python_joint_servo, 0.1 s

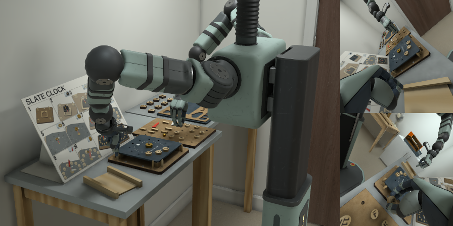R joints 128 47 19 124 11 -18 -113, 356 -174 90, -2 -1 -100, -2 100 -1, 16, tips 12 25 104, 20 53 105, 5 54 105, -8 35 50. L joints 125 54 28 122 16 -8 -100, 404 182 96, 0 0 -100, -34 94 0, 0, tips 18 -37 67, 14 -40 105, 5 -36 62, -8 -34 55. Torso joints 769. Base. Camera -425 1337 741, 45 -83 -34, -88 -48 0
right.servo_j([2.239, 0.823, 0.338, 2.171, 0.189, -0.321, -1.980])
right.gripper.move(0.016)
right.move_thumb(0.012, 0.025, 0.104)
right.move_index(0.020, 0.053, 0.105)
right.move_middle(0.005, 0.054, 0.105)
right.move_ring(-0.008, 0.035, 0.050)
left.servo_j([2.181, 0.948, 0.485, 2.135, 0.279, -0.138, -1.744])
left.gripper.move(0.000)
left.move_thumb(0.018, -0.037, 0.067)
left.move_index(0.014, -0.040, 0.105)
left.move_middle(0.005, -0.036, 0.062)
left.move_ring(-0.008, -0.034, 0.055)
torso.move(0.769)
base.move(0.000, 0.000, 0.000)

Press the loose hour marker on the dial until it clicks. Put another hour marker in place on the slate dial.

right.servo_j([2.150, 0.725, 0.462, 2.207, 0.141, -0.115, -1.746])
right.gripper.move(0.001)
right.move_thumb(0.013, 0.030, 0.103)
right.move_index(0.019, 0.050, 0.104)
right.move_middle(0.005, 0.052, 0.104)
right.move_ring(-0.008, 0.035, 0.049)
left.servo_j([2.181, 0.946, 0.485, 2.133, 0.281, -0.138, -1.743])
left.move_ring(-0.008, -0.034, 0.056)
